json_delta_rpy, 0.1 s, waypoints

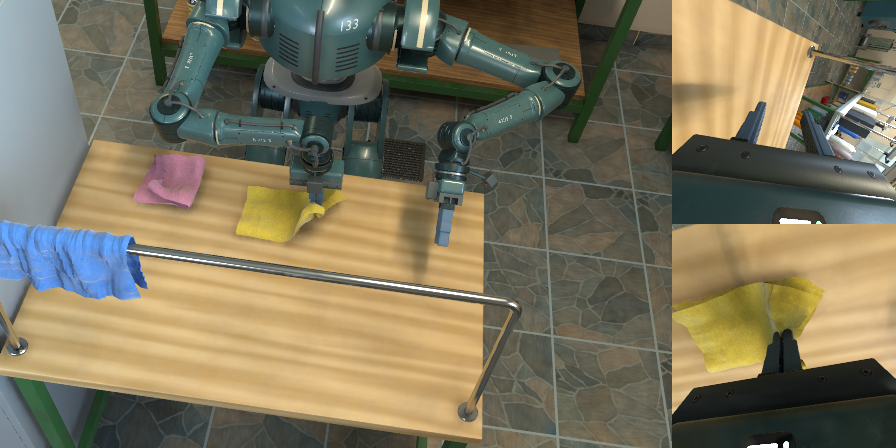R 375 38 867, 0 4 -100, 0 100 4, 2. L 505 305 956, 76 -1 -65, 65 -1 76, 49. Base. Camera 1474 107 2210, -61 -1 -79, -11 99 7

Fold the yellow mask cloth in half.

{"right": {"position": {"x": 0.6, "y": -19.8, "z": 7.7}, "rotation": {"roll": 2.1, "pitch": 0.0, "yaw": 0.0}, "grip": 0.00}, "left": {"position": {"x": 0.0, "y": 0.0, "z": -0.1}}, "base": {"forward": 0.0, "left": -0.4, "turn_left": 0.0}}
